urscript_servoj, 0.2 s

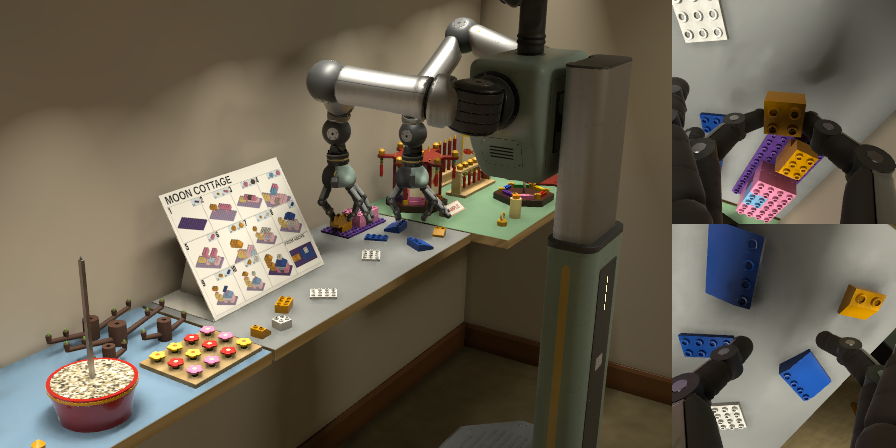R joints 107 21 -129 119 -55 0 -29, 419 -113 842, -1 -1 -100, -86 -52 1, 53, tips 0 -36 145, 23 99 132, 0 35 146, -23 101 131. L joints 97 14 -113 85 -69 12 5, 541 56 863, -6 -2 -100, 92 39 -6, 24, tips 0 22 144, 23 -81 144, 0 -20 146, -23 -78 145. Torso joints 726. Base. Camera -742 1928 1603, 54 -78 -32, -82 -57 0
servoj([1.8623, 0.3708, -2.2434, 2.0697, -0.9619, -0.0085, -0.5110]) # right
rq_move(148) # right
set_thumb([0.000, -0.036, 0.145]) # right
set_index([0.023, 0.099, 0.132]) # right
set_middle([0.000, 0.035, 0.146]) # right
set_ring([-0.023, 0.101, 0.131]) # right
servoj([1.6921, 0.2389, -1.9803, 1.4883, -1.2018, 0.2033, 0.0794]) # left
rq_move(206) # left
set_thumb([0.000, 0.022, 0.144]) # left
set_index([0.023, -0.081, 0.144]) # left
set_middle([0.000, -0.020, 0.146]) # left
set_ring([-0.023, -0.078, 0.145]) # left
set_torso([0.726])
set_base([0.000, 0.000, 0.0000])

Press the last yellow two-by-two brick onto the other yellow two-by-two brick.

servoj([1.8619, 0.3703, -2.2428, 2.0696, -0.9620, -0.0081, -0.5093]) # right
rq_move(147) # right
set_thumb([0.000, -0.037, 0.145]) # right
set_index([0.023, 0.103, 0.128]) # right
set_ring([-0.023, 0.104, 0.128]) # right
servoj([1.6950, 0.0639, -2.0255, 1.2393, -1.1997, 0.3130, -0.1632]) # left
rq_move(235) # left
set_thumb([0.000, -0.010, 0.128]) # left
set_index([0.023, -0.079, 0.145]) # left
set_middle([0.000, 0.026, 0.117]) # left
set_base([0.000, 0.000, -0.0002])
